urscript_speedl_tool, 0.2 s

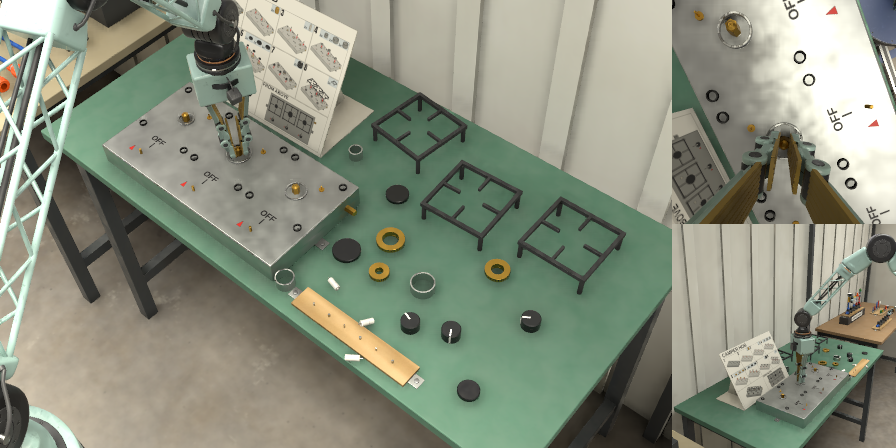R -303 1349 1330, 0 100 1, -96 0 -29, 13. Camera 1435, -5 78 63, 100 6 0

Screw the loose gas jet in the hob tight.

speedl(in_tool([0.000, 0.000, 0.000, 0.01, 0.00, 1.53]), a=5)
rq_move(255)
